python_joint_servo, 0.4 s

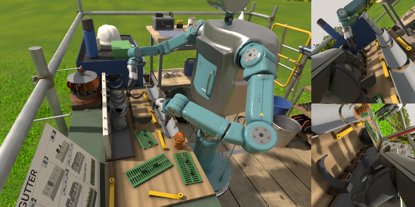R joints 41 49 -39 99 81 -62 -69, 506 -225 878, 36 0 -93, 1 100 0, 17, tips 15 25 124, 15 69 126, 7 43 75. L joints 36 51 -44 118 83 -53 -35, 400 117 903, 6 -25 -97, -23 94 -26, 94, tips 15 7 124, 24 -101 125, 6 -104 125. Torso joints 312. Base. Camera 616 786 1456, -22 -79 -57, -97 25 4
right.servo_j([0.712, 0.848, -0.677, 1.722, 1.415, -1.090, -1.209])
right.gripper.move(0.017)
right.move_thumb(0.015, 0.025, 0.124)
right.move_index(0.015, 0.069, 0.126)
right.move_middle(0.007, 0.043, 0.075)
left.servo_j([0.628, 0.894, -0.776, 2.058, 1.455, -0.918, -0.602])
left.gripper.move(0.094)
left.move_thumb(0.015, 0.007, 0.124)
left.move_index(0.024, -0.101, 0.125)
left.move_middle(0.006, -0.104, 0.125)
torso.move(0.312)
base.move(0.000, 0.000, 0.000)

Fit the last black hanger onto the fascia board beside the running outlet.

right.servo_j([0.671, 0.824, -0.691, 1.672, 1.395, -1.039, -1.267])
right.move_thumb(0.015, 0.024, 0.124)
right.move_index(0.015, 0.070, 0.126)
left.gripper.move(0.056)
left.move_thumb(0.015, -0.015, 0.125)
left.move_index(0.024, -0.080, 0.126)
left.move_middle(0.006, -0.084, 0.125)
